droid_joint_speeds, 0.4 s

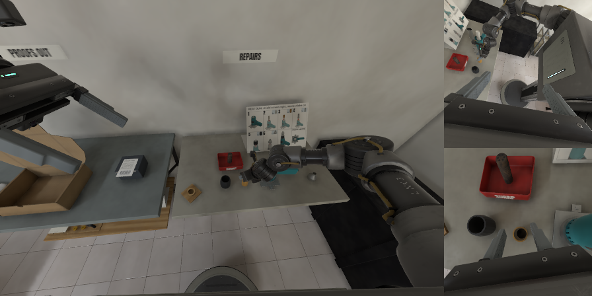R joints 75 29 -108 97 -39 -35 -59, 583 -138 841, 47 21 -86, 40 -92 0, 51. L joints 102 59 -41 132 -66 53 -64, 314 189 1343, -10 -74 -67, -99 1 13, 110. Torso joints 797. Base. Camera 132 -2 1496, 71 -2 -71, -2 -100 0

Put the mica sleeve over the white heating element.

[-0.03, 0.00, -0.01, -0.03, 0.05, 0.01, -0.05, 0.53, 0.00, 0.00, 0.00, 0.00, 0.00, 0.00, 0.00, 0.00, 0.000, 0.000, 0.000, 0.000]
